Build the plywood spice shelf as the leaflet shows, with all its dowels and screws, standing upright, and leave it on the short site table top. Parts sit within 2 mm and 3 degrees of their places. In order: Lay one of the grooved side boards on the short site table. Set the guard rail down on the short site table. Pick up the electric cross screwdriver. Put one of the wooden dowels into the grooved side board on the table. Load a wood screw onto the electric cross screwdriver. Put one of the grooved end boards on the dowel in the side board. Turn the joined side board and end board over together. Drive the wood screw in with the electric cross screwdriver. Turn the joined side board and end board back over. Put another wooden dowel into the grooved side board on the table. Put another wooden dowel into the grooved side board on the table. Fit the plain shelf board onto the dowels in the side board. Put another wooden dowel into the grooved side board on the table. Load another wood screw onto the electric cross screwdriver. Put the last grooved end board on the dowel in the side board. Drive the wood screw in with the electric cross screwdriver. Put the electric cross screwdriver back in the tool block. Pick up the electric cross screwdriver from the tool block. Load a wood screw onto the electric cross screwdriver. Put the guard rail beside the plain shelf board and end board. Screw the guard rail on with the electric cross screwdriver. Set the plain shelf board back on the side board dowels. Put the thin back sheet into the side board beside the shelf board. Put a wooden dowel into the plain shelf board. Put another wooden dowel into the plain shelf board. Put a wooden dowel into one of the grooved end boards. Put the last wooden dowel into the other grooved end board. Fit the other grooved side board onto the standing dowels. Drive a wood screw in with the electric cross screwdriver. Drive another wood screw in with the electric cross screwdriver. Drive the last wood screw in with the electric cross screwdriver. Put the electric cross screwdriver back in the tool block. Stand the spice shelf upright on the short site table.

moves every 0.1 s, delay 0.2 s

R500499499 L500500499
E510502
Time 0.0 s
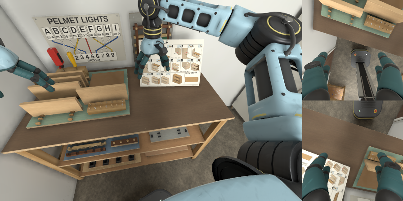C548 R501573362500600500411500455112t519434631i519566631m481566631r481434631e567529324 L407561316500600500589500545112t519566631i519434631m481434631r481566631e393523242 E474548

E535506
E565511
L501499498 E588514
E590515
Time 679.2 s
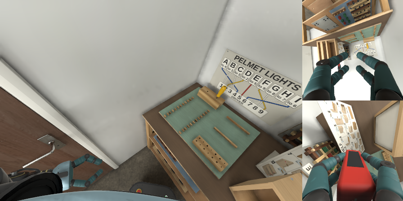C552 R686592262504600502401504487033t520478629i519527630m481523630r481475631e627554210 L450628272585542531474483595018t519517631i519483631m481483631r481516631e380541223 E508552

B503512557
B503510550
B503509542
B502507533
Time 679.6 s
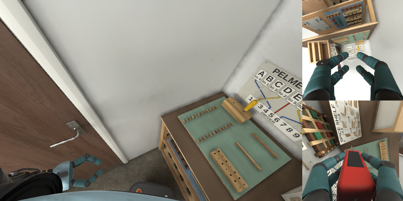C552 R686592262504600502401504487033t520478629i519527630m481523630r481475631e627554211 L450628272585542531474483595018t519517631i519483631m481483631r481516631e380541222 E508552

B501505523
B500502514
B502501507
B508498512
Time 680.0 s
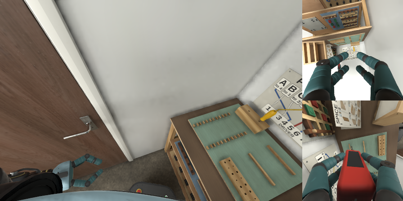C552 R686592262504600502401504487033t520478629i519527630m481523630r481475631e627554213 L450628272585542531474483595018t519517631i519483631m481483631r481516631e379541220 E508552

B518496526
B529494543
B538493556
B544491565
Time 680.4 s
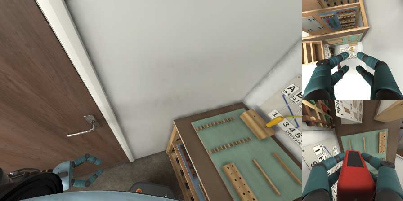C551 R686591263504600503401504487033t520478629i519527630m481523630r481475631e626554213 L451628273585541532474482595018t519517631i519483631m481483631r481516631e379542223 E508552

B548491570
B548491570
B544492565
B537493556
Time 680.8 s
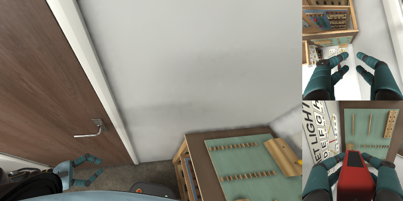C552 R686592262504600502401504487033t520478629i519527630m481523630r481475631e625554214 L450628272585542531474483595018t519517631i519483631m481483631r481516631e378542220 E508552

B529494544
B519496528
B508498512
hold
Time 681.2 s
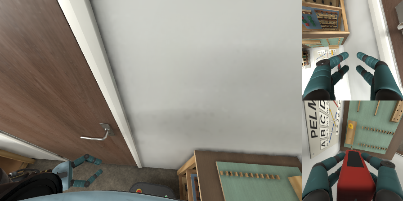C552 R686592261504600502401504487033t520478629i519527630m481523630r481475631e625554210 L450628271585542531474483595018t519517631i519483631m481483631r481516631e378541218 E508552

hold
hold
hold
hold
